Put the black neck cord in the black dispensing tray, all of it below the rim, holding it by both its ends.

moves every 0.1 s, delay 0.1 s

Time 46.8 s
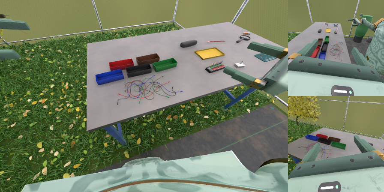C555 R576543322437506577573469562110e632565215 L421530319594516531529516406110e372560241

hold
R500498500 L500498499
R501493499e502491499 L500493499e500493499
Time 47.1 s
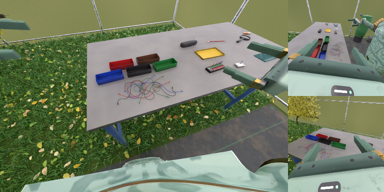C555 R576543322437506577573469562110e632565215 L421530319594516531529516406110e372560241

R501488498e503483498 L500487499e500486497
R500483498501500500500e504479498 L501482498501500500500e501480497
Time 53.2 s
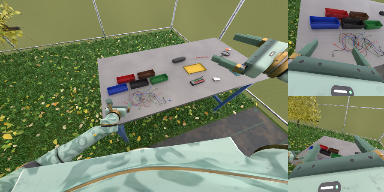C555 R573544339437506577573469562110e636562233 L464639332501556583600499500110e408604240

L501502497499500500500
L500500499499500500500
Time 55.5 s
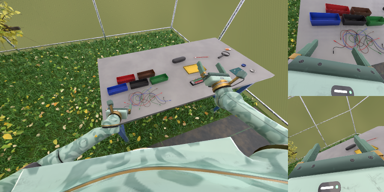C555 R587581364492487599598519510110e627581247 L465640330500559581600500500110e409605240

R477548506487506502468
R474547503486505500500
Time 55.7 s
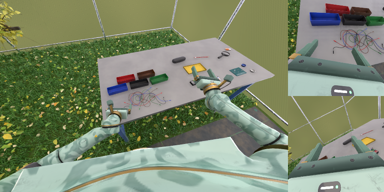C555 R583592366498497600598522503095e623586251 L465640330500559581600500500110e409605240

R471545501485503499489
R468543499485501498500
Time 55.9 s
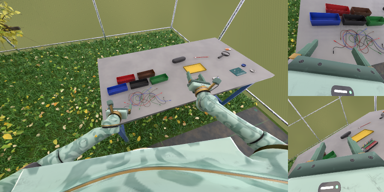C555 R577603367502507600598522496070e618591254 L465640330500559581600500500110e409605240

R466542496485500497500
R465540493485499496500
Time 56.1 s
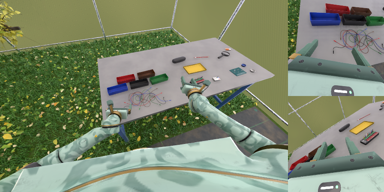C555 R570613367503518598598519493059e613595257 L465640330500559581600500500110e409605240

R463537492485497496500
R462536489485496495500
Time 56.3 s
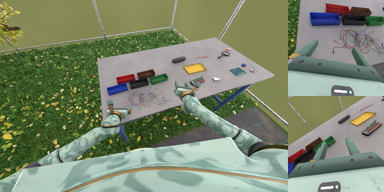C555 R563623366504529596598515491059e608598259 L465640330500559581600500500110e409605240

R462535487485496494500
R465529487486495494500
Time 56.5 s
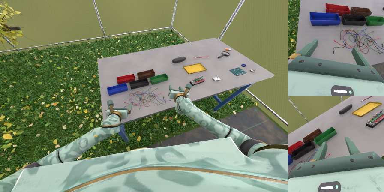C555 R554631363503540592599510493059e603601262 L465640330500559581600500500110e409605240

R470524488488495494500
R480517490492497496500
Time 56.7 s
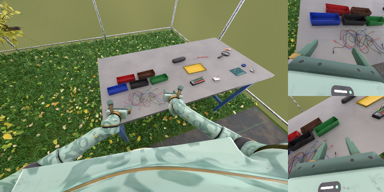C555 R546638360502549587600505496059e599603264 L465640330500559581600500500110e409605240

R488510494495498498500
R494504497
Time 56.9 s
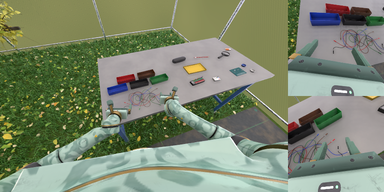C555 R541642358501554584600501498059e595604265 L465640330500559581600500500110e409605240

R498501499499499500500
hold
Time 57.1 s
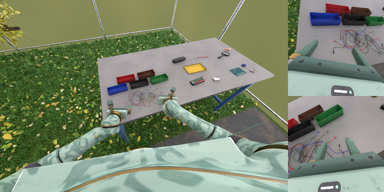C555 R540643358501556583600500499059e594605266 L465640330500559581600500500110e409605240

hold
R501501501500500500471 L500503500500500500460
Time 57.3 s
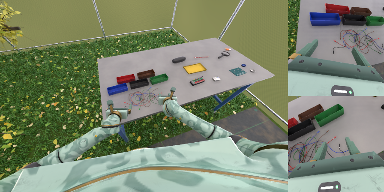C555 R539643357501557582600500499059e595605266 L465640330500559581600500500110e409605240

R501504502500500500461 L500507501500500500460
R501509503 L500512503500500500460
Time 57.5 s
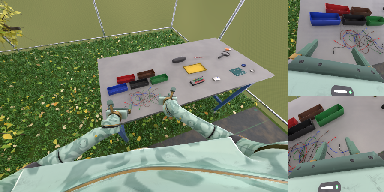C555 R540643358501557582600500500052e595605266 L465641330500559581600500500096e409605240

R502512505e498500503 L500516504500500500460
R503514506e497500504 L500519504500500500460
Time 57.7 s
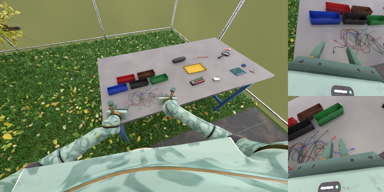C555 R540645358501557582600500499020e594605266 L465644331500559581600500500066e410605240

R503514506e496501503 L500520504500500500485
R502514505 L500519503
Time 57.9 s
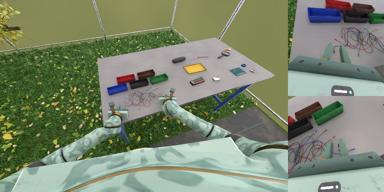C555 R541649360501557582600500499020e593605267 L465648332500559581600500500026e411605241

R502514504 L500518503
R501513502 L500516502
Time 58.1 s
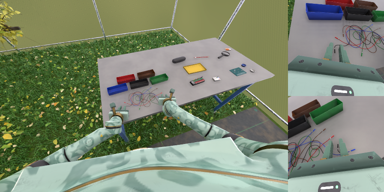C555 R541652361501557582600500499020e592605267 L464652333500558581600500501020e412606241

R500511501 L500513500
R500508500 L500509500
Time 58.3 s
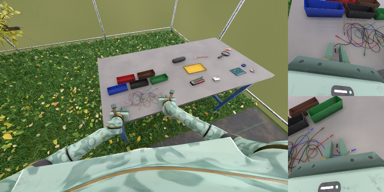C555 R541655362501556583600500499020e591606267 L464656333500558581600500501020e413606242

R501505499 L500505500
R501505499 L500502500
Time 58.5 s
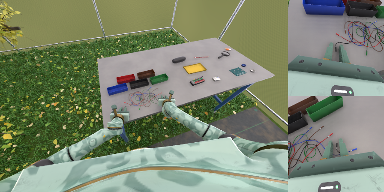C555 R541656362501556583600500499020e590606267 L464658333500558581600500501020e414606242

hold
hold
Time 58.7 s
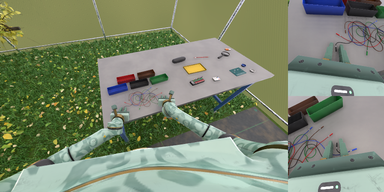C555 R541656363500555583600500499020e590606267 L464658334500558581600500501020e414606242

R501505499498500499480 L500503500499500500480
hold
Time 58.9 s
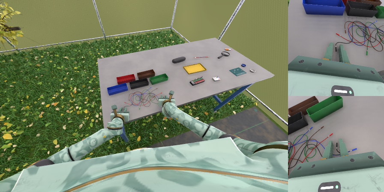C555 R541656362500555583600500499019e590606267 L464658334499558581600500501019e414606242

hold
R504505500
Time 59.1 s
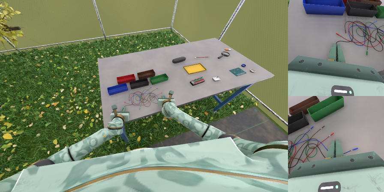C555 R541656362500556583600500500002e590606267 L465658334500558581600500501003e414606243

hold
R504505500499501499500
hold
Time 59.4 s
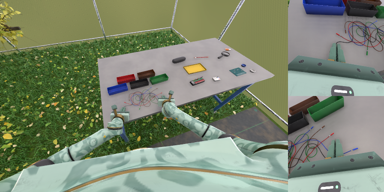C555 R540656362500556583600500500003e590606267 L465658334500558581600500501003e414606242

hold
R504501500499500499500 L501499500500501500500
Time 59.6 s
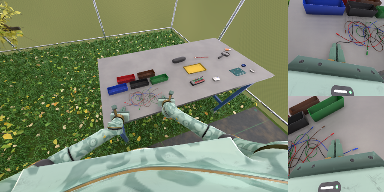C555 R540656362500555583600500500003e590606267 L465658334500558581600500501003e414606242

R503495500499498499500 L501493500
R502485499500496499500 L502484500500502500500
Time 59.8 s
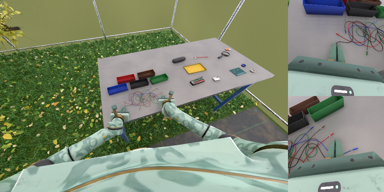C555 R541656362499555583600500500002e590606267 L465658333500558582600500500003e414606242

R499475499501494500500 L502476500500503500500
R496467498502491501500 L503467500501504500500
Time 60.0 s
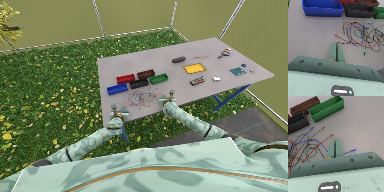C555 R541653362498556583600499503002e593605267 L465655333501558581600500499003e412606242

R494460498502488501500 L505460501501505500500
R493454498503486501500e531477511 L507455502501506500500
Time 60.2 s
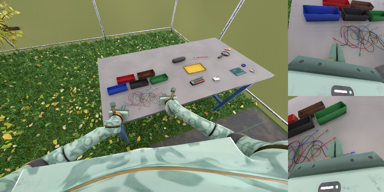C555 R540646361492554583600500510002e598603268 L466648333504558582600500496003e410604243

R491450497503485501500 L508451503502506500500
R489449497503485501500 L510449504502506500500
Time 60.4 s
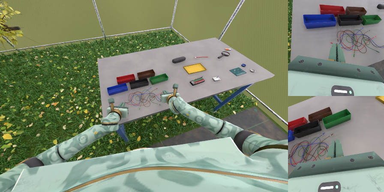C555 R539636361483553583598500520002e604598270 L467638334507557582600500491003e407602244

R486450497503485501500e524470519 L511451505502506500500
R486458498503487501500e525455532 L509460505501505500500
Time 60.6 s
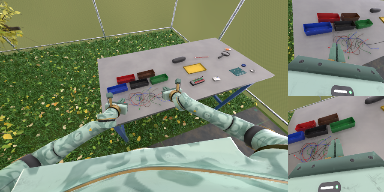C555 R536625360473551582595500531002e610592273 L469627334511556582599500486003e405600247

R489468499502490501500e524441541 L508469505501504500500
R493473500501491501500e518436540 L507474504501504499500
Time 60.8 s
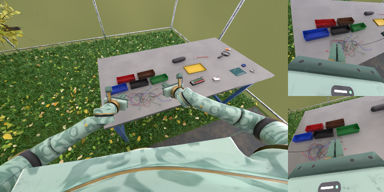C555 R533615359465548580591499541002e615583280 L471617336515555582598500482003e405599251

R494474499500492501500e511437535 L507474504501504499500
R493474499500492501500e504439530 L507473505501504500500
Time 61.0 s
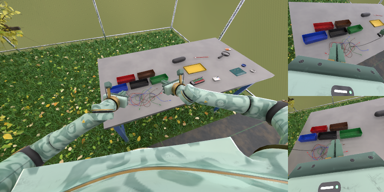C555 R531609359459547578588499547002e619569289 L473612336517554582598500479003e405598253

R492473501501492501500e498442525 L507474506500503500500
R492474502501492501500e494446520 L507475506500503500500
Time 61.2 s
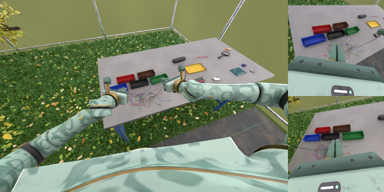C555 R529603358454546576586500552002e620556295 L475605338520554582597500476003e405597257

R489471502501491501500e493445516 L508471508501504500500
R486464503501490501500e488442514 L509464511501505499500
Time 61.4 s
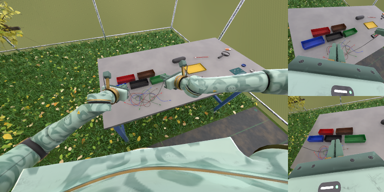C555 R527598359449545574582500557002e619544300 L476600339522554581597500474003e406595260

R484459505501488500500e485439509 L510459514501505499500
R483458509501487500500e485446504 L510458517501505500500
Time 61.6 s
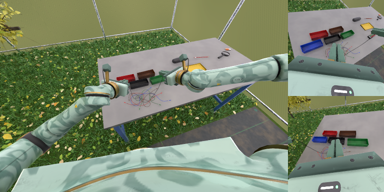C555 R524590359443543570577500563002e616532303 L478592342525553581595500470003e407593266

R482458512501487501500e485456501 L509459520501506500500
R481463515501489501500e485470502 L507464523501505500500
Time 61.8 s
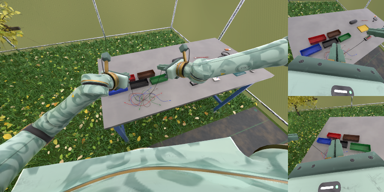C555 R520581361436543564571500571002e613520304 L481583346528552580594500467003e409589273

R480468519501490501500e485482505 L505469526501504500500
R480475523501491501500e484492509 L502476527501504500500
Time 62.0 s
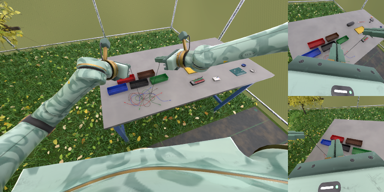C555 R516573364430542558564500577002e610512304 L482574351531552579593500463003e410583279

R482482526501493500500 L499482528500504499500
R482489529500494500500 L497489530500503499500
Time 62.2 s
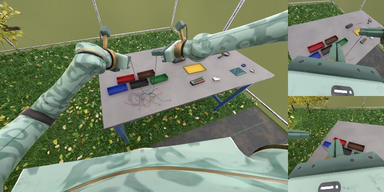C555 R511567369426541553558500581002e606510306 L483569357534552579592501460003e411579283

R482493531500495500500 L496494531501502500500
R482496533501496501500 L495496531501502500500
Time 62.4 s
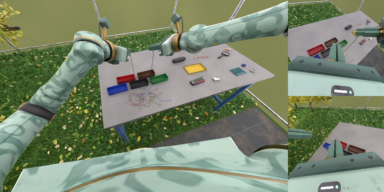C555 R507564375424541550554500584002e602512309 L482566364536552578591500458003e412575286

R482496532501497501500e481527518 L495497531
R484497530500497500500e483530515 L495497529500501500500
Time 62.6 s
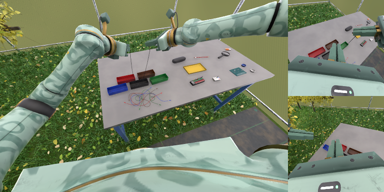C555 R503563382422541547551500586002e598516312 L481565371537551577590500456003e413573288

R486498527500497500500e481529513 L495497525500501500500e504494505
R488498522e483524510 L496498520500501500500e507494506
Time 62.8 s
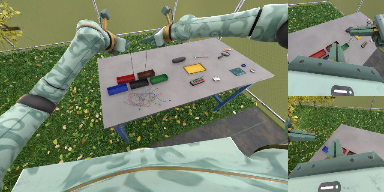C555 R499562389421541544549500587002e594522316 L480565378538552577590500456003e414570290

R491498517501499501500e485520508 L497498516
R495498511501499500500 L498499511
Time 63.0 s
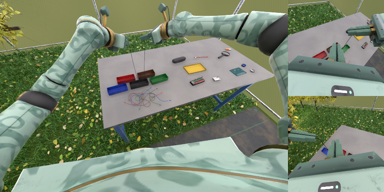C555 R496562394420541543547500588002e589528318 L479564382539552576589500455003e416568292

R497499506 L499499506501500500500
R498498502 L499499502
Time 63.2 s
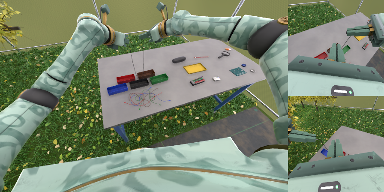C555 R495562397419541542546500589002e587530319 L478563385539552576589500455003e417567293

hold
hold
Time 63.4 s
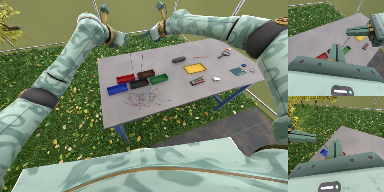C555 R494561398419541542546500589002e586531320 L478563386539551577589500454003e417567293

hold
hold
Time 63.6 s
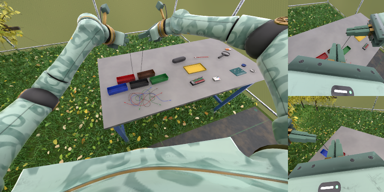C555 R494561398419541543546499589002e586530320 L478563386539551577589500455003e417567293

hold
hold
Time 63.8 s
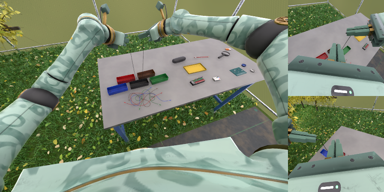C555 R494561398419541543546499589002e586530320 L478563386539551577589500455003e417567293

hold
hold
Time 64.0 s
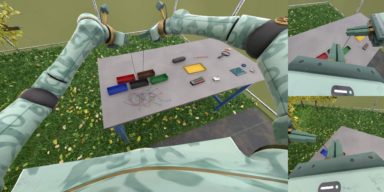C555 R494561398419541543546499589002e586530320 L478563386539551577589500455003e417567293

hold
hold
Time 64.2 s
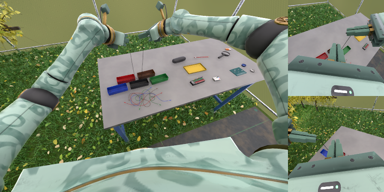C555 R494561398419541543546499589002e586530320 L478563386539551577589500455003e417567293

R500501500 L500500499
R500507500e501516501 L500506500e492496502
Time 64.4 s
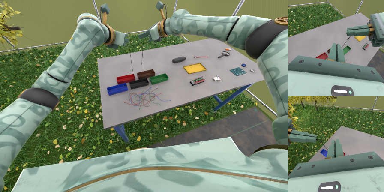C555 R494561398419541543546499589002e586530320 L478563386539551577589500455003e417567293

R499515500e503530502 L500515500e486498504
R500523500499500500500e503537502 L499523500499501500500e485505504
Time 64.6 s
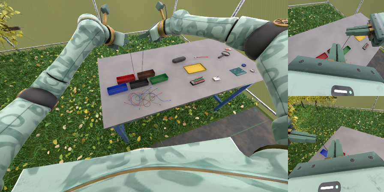C555 R494562398419541543546499589002e586533320 L478564386539551577589500455003e416566293

R500526500e503538502 L500526500e487509503
R500523500e503535502 L500523500e490510503
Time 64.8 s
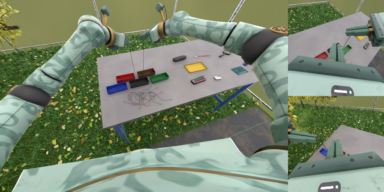C555 R494563397419541542546500589002e587536320 L478565385539552576589500454003e412563293

R500521499e503532502 L500520499e491510503
R500517499e503530502 L500517498e491508504
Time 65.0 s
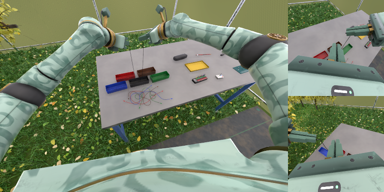C555 R495564396419541542546500589002e587540319 L478566384539552576589500454003e410560292

R500511499e503528502 L500512499e491505505
Re502519501 L500504499e494498504
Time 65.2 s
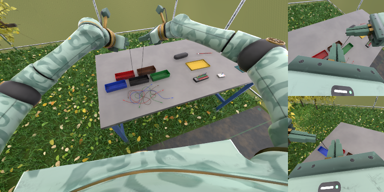C555 R495563395419541542546500589002e588542318 L479565383539552576589500454003e408558292

R500499499 Le497496501
hold
